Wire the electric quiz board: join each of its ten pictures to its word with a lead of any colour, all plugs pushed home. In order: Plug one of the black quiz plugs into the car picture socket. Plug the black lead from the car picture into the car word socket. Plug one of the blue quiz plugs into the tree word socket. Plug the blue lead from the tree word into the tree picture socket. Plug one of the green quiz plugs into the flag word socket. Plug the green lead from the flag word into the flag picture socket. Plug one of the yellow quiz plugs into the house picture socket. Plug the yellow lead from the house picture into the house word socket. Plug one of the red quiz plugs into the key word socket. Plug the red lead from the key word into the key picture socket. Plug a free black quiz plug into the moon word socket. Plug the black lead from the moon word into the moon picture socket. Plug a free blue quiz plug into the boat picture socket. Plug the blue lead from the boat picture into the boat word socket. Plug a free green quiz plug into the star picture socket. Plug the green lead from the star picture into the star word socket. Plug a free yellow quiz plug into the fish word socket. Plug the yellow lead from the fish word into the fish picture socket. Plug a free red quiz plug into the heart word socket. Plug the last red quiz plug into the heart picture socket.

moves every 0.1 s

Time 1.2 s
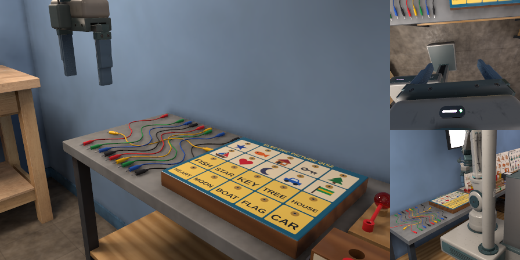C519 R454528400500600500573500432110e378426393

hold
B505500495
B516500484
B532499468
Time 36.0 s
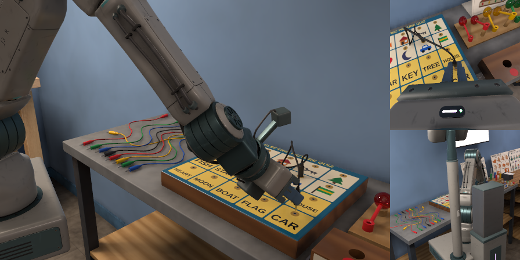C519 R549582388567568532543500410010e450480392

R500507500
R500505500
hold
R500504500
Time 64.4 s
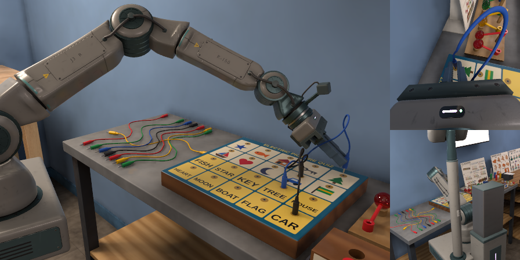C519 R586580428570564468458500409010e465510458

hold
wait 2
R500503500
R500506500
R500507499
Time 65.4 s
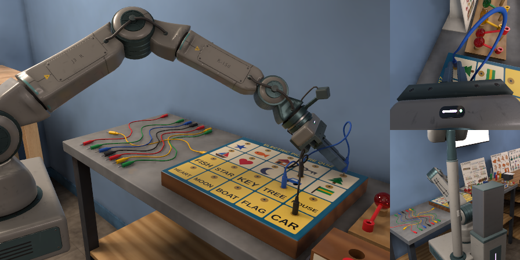C519 R587583428570564468458500409010e465512459

hold
R499502500
R499505500
R499509500
R499512500
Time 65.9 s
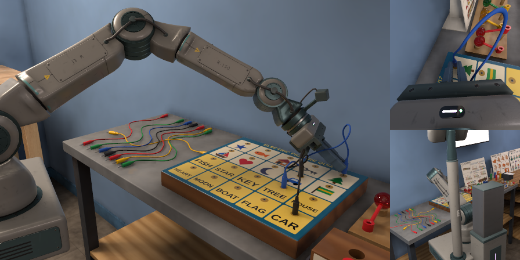C519 R586584428571563468458500409010e465512459

R500512500
R500511500
hold
R500506500
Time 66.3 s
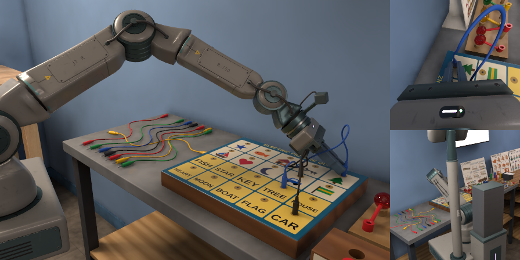C519 R586585428570563467458500409010e466514460

R500500500
hold
hold
R500500500500500500510
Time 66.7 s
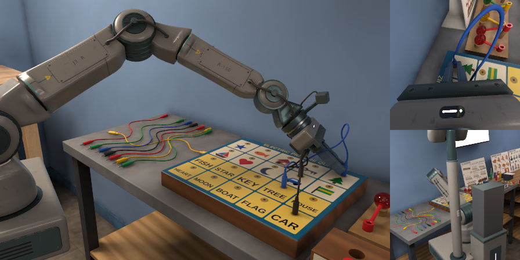C519 R586585428570564468458500409010e466513459

R500500500500500500506
hold
hold
R498497501
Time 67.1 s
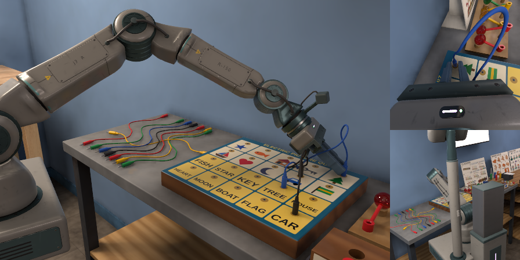C519 R586585428569564468458500409016e466513459

R493493503
R486486507501500501500
R480478510501500502500
R481468509502500504500
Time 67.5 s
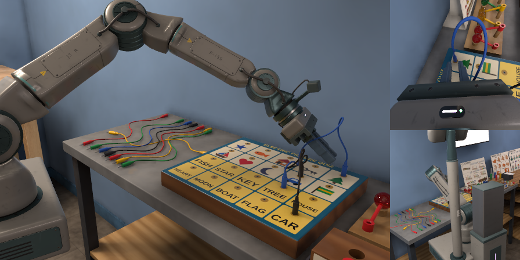C519 R580578431568566469458500409016e461507460

R488460506503500507500
R495454502504500508500
R498452500504500508500
R498455501504500508500
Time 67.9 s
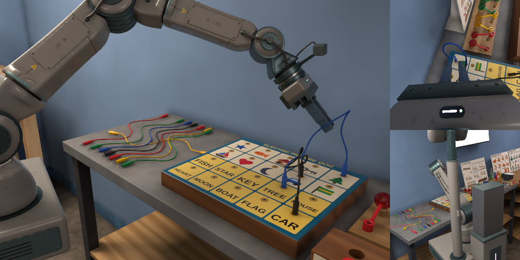C519 R577559432560575472458500409016e457496453

R499463500503500507500
R499475500502500504500
hold
R500497501
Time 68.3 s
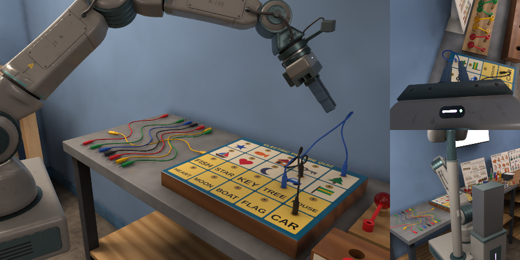C519 R577550432556578474458500409016e457493448

hold
hold
hold
hold
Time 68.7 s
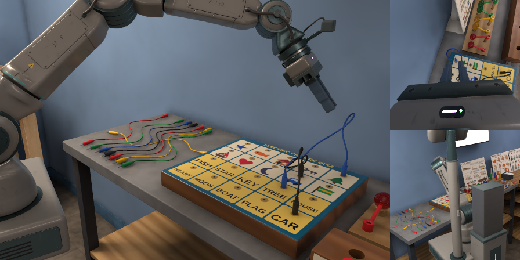C519 R577550432556578474458500409016e457493449

hold
hold
hold
hold
hold
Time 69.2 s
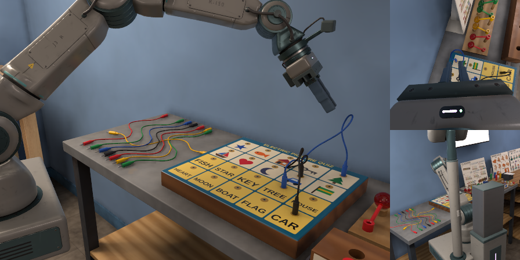C519 R577550432556578474458500409016e457493449

R494500502501498502508
R486500504502496505500
R474499507504493509500
R464500510505491512500
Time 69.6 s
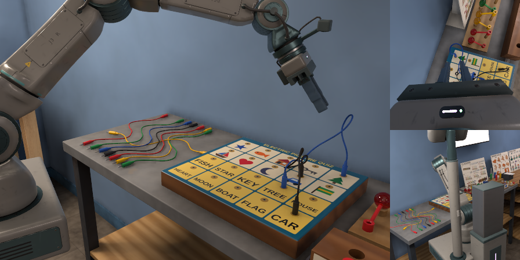C519 R571551434552583479463500407024e454489446

R458500512505489514500
R456500513505489515500
R456500513505489515500
R456500512504488516500
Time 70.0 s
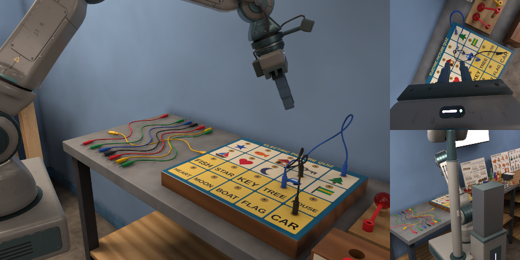C519 R553551438536593492478500402024e445480440

R456500512503488516500
R456500513502488516500
R456500513502488516500
R456500513501488517500
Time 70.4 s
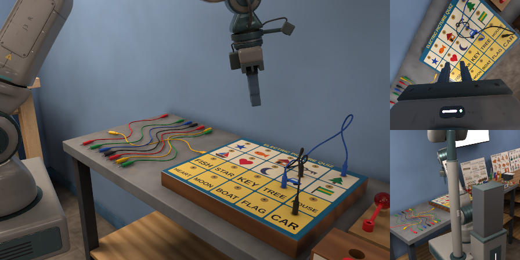C519 R535551443515599499496500400024e440475436

R457500512500489517500
R456501512499489517500
R456500512499488517500
R457500512499488516500
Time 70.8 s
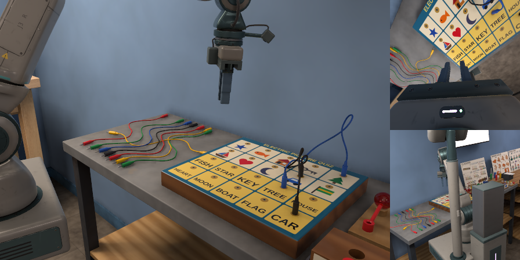C519 R516551448492600499512500401024e436473435

R459504512498489516500e495500507
R460508512496488516500
R462515512496488516500
R465521510496488516500
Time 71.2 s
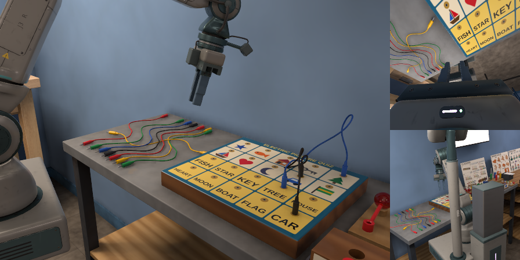C519 R499554453471595491529500404024e434473437

R466525509495489516500
R467526510494489515500
R467525511493488515500
R467525510493488515500
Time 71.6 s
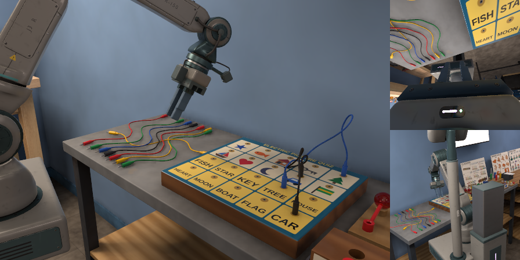C519 R485565456453585476545500411024e437477444

R467526510493489514500
R467526510492489513500
R469526510491488513500
R471526510491489513500
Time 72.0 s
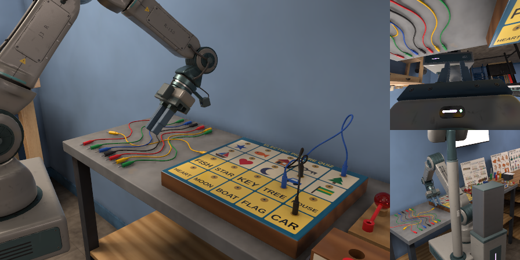C519 R471576460444571458560500420024e439483453

R474526509492490511500
R478524507493492509500
R484518505496495506500
R490512503498497503500
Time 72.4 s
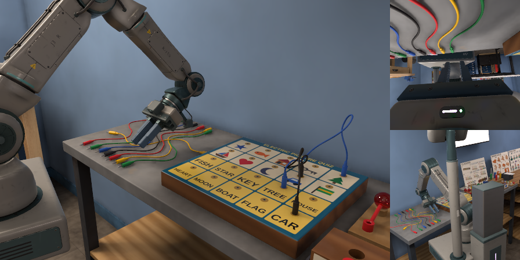C519 R461586463441558444569500427024e441490463

R495506501
hold
hold
hold
hold
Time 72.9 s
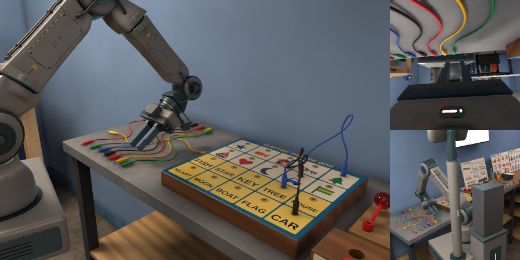C519 R460587463441557443569500428024e441491464

R497503498
R494508495
R489513492500499500500
R488517490500498500500
